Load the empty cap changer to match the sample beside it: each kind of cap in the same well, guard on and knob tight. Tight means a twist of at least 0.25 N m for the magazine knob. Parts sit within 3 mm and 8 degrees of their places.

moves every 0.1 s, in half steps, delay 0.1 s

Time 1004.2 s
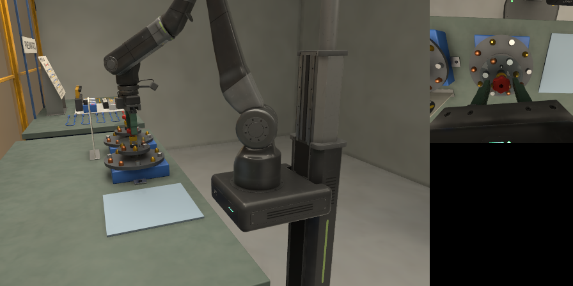C516 R428564527500600500563500423047e495449496

R502500498500388500500
R500500498500388500500
R502500500500388500500
R502498498500388500500
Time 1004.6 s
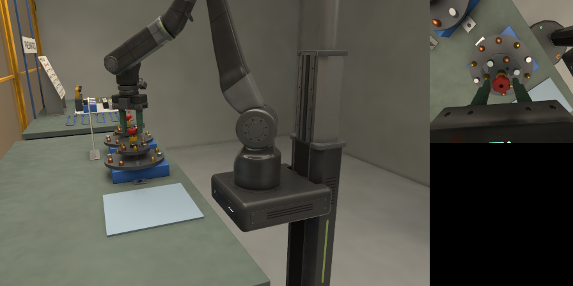C516 R428564527500600500600500494047e495449496

R502498498500388502500
R500498498500388502500
R502498500500396500500
R502498500500434500500
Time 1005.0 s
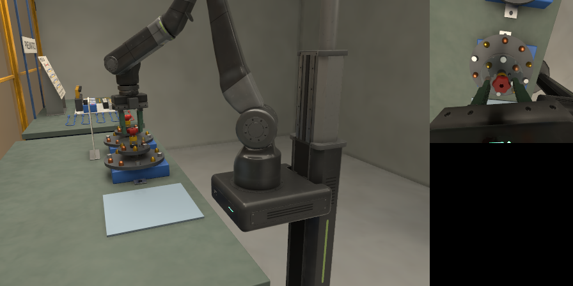C516 R428564527500600500572500569047e495449496

hold
R502500498
R502500498500500500476
hold
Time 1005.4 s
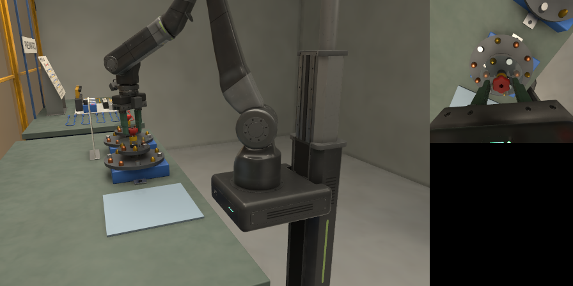C516 R428564527500600500558500582047e495449496

hold
hold
R500498498500508500500
R500498498502546500500
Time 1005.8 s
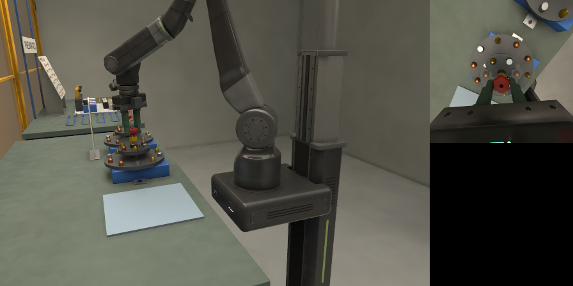C516 R428564527500600500558500582034e495449496

R502498498502588500500
R502498500500608500500
R502498500500612500500
R502498500502612500500
